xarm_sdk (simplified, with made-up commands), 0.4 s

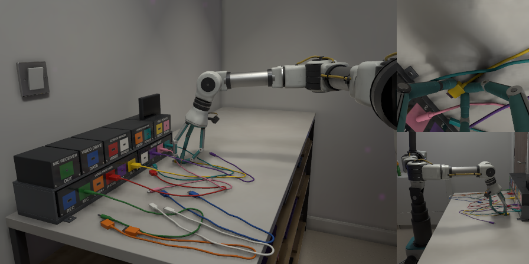R 665 -424 10, 34 8 -94, -43 90 -8, 12, tips 0 -18 198, 5 6 196, -8 9 198. Base. Camera 199 549 393, 37 -89 -25, -93 -38 -1
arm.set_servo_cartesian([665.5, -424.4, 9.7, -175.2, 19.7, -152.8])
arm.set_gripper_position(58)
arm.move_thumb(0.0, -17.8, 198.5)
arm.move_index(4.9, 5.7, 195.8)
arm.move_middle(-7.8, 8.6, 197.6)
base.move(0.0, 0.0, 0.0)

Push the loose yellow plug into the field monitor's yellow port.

arm.set_servo_cartesian([665.6, -430.4, 40.5, -175.4, 19.5, -154.1])
arm.set_gripper_position(0)
arm.move_thumb(0.0, -6.7, 195.5)
arm.move_index(0.3, -0.1, 194.3)
arm.move_middle(-0.5, -0.1, 194.6)
base.move(0.1, 0.0, 0.0)
